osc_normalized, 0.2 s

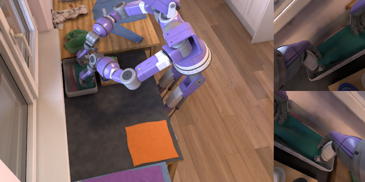R 565 -197 25, -14 0 -99, 99 -1 -14, 30, tips 15 24 125, 21 69 126, 4 69 125, -13 69 122. L 566 -19 32, -14 0 -99, -99 1 14, 30, tips 15 -24 124, 21 -69 125, 4 -69 125, -12 -69 122. Base. Camera 516 1191 1392, -14 -61 -78, -97 22 -1

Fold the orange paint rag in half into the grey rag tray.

[-0.001, 0.000, 0.014, 0.000, 0.000, 0.000, 0.39, 0.000, 0.000, 0.000, 0.000, 0.000, 0.000, 0.000, 0.000, 0.000, 0.000, 0.000, 0.000, -0.006, 0.002, 0.012, 0.000, 0.000, 0.000, 0.38, 0.000, 0.000, 0.000, 0.000, 0.000, 0.000, 0.000, 0.000, 0.000, 0.000, 0.000, 0.000, 0.000, 0.000, 0.000]
